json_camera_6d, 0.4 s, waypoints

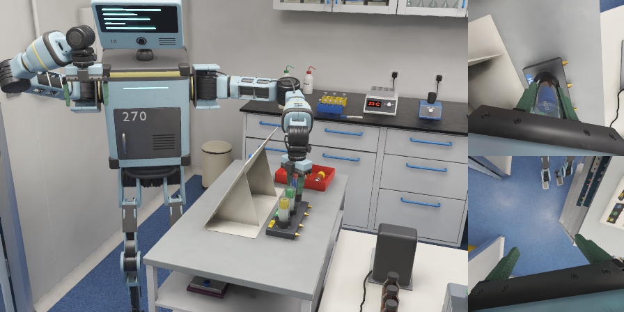R -481 -178 1581, -1 93 36, 99 -5 16, 110. L 225 121 1778, -1 93 36, 66 28 -70, 39. Base. Camera 840, 1 -93 -36
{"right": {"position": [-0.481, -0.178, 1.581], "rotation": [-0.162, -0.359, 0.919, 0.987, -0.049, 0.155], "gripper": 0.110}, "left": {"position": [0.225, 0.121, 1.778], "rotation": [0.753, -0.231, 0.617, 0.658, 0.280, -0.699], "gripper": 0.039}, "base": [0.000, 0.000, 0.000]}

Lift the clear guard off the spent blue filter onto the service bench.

{"right": {"position": [-0.482, -0.178, 1.581], "rotation": [-0.162, -0.359, 0.919, 0.987, -0.049, 0.155], "gripper": 0.110}, "left": {"position": [0.228, 0.029, 1.748], "rotation": [0.753, -0.232, 0.616, 0.658, 0.284, -0.697], "gripper": 0.028}, "base": [0.000, 0.000, 0.000]}
